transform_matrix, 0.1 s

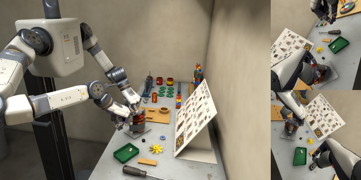R 441 -202 178, -2 -1 -100, 86 50 -2, 0, tips 13 38 123, 19 48 125, 7 44 68, -10 41 61, -21 40 55. L 440 -13 136, 3 6 -100, -84 55 0, 0, tips 18 -35 106, 19 -56 108, 7 -45 63, -10 -42 56, -22 -41 51. Base. Camera 668 -846 644, -22 89 -39, 97 24 -1
right matrix: -0.504 0.863 -0.019 0.441 0.863 0.504 -0.012 -0.202 -0.001 -0.023 -1.000 0.178; gripper: 0.000; thumb: 0.013 0.038 0.123; index: 0.019 0.048 0.125; middle: 0.007 0.044 0.068; ring: -0.010 0.041 0.061; little: -0.021 0.040 0.055
left matrix: -0.546 -0.838 0.032 0.440 -0.836 0.546 0.056 -0.013 -0.064 0.004 -0.998 0.136; gripper: 0.000; thumb: 0.018 -0.035 0.106; index: 0.019 -0.056 0.108; middle: 0.007 -0.045 0.063; ring: -0.010 -0.042 0.056; little: -0.022 -0.041 0.051
base: 0.000 0.000 0.000

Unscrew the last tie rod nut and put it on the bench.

right matrix: -0.505 0.863 -0.019 0.441 0.863 0.504 -0.012 -0.202 -0.001 -0.023 -1.000 0.178; thumb: 0.014 0.042 0.122; index: 0.019 0.051 0.125
left matrix: -0.082 -0.997 0.007 0.439 -0.994 0.082 0.071 -0.012 -0.071 -0.001 -0.997 0.136; thumb: 0.018 -0.040 0.104; index: 0.020 -0.050 0.105; ring: -0.010 -0.043 0.056; little: -0.021 -0.041 0.051
